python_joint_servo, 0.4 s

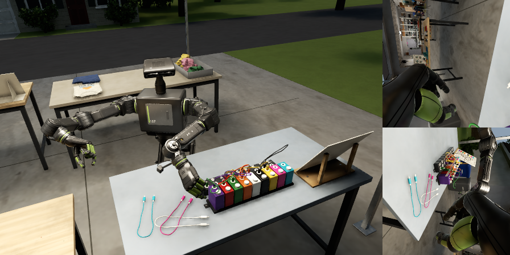R joints 93 30 -59 45 118 -89 -118, 639 -172 268, 57 40 -72, -57 82 0, 13, tips 15 27 124, 15 66 125, 7 43 74, -10 40 66, -21 39 60. L joints 107 23 -113 57 56 -81 31, 677 338 195, -11 70 -71, -99 -16 0, 13, tips 15 -27 124, 15 -67 125, 6 -43 74, -10 -40 66, -21 -39 59. Torso joints 364. Base. Camera 1451 445 935, -86 -16 -49, -16 99 -4
right.servo_j([1.624, 0.516, -1.029, 0.777, 2.063, -1.561, -2.056])
right.gripper.move(0.013)
right.move_thumb(0.015, 0.027, 0.124)
right.move_index(0.015, 0.066, 0.125)
right.move_middle(0.007, 0.043, 0.074)
right.move_ring(-0.010, 0.040, 0.066)
right.move_little(-0.021, 0.039, 0.060)
left.servo_j([1.866, 0.405, -1.970, 1.000, 0.972, -1.415, 0.542])
left.gripper.move(0.013)
left.move_thumb(0.015, -0.027, 0.124)
left.move_index(0.015, -0.067, 0.125)
left.move_middle(0.006, -0.043, 0.074)
left.move_ring(-0.010, -0.040, 0.066)
left.move_little(-0.021, -0.039, 0.059)
torso.move(0.364)
base.move(0.000, 0.000, 0.000)

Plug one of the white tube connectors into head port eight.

right.move_index(0.014, 0.067, 0.126)
right.move_middle(0.006, 0.043, 0.073)
left.servo_j([1.734, 0.393, -1.977, 1.007, 0.890, -1.361, 0.656])
left.move_index(0.015, -0.066, 0.125)
left.move_little(-0.022, -0.039, 0.060)
